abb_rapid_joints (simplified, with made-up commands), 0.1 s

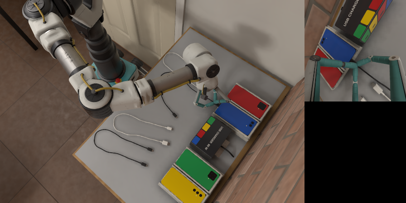R joints 96 29 -93 84 -117 74 67, 726 -75 10, 47 -7 -88, -87 12 -48, 0, tips 0 0 163, 8 5 166, -8 5 166. Torso joints 263. Camera 718 -478 955, -24 28 -93, 85 52 -6
MoveAbsJ [95.7,28.7,-93.3,83.8,-116.9,74.3,67.4], v10, fine, tool0;
g_MoveTo 0.0;
Set_thumb [0.0,-0.1,163.2];
Set_index [8.2,5.0,165.7];
Set_middle [-8.1,4.6,165.8];
Set_torso [262.7];

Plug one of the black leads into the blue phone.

MoveAbsJ [95.8,28.7,-93.3,84.2,-116.8,74.6,67.7], v20, fine, tool0;
Set_thumb [0.0,-5.1,166.2];
Set_index [5.2,3.0,165.7];
Set_middle [-5.1,3.6,165.8];
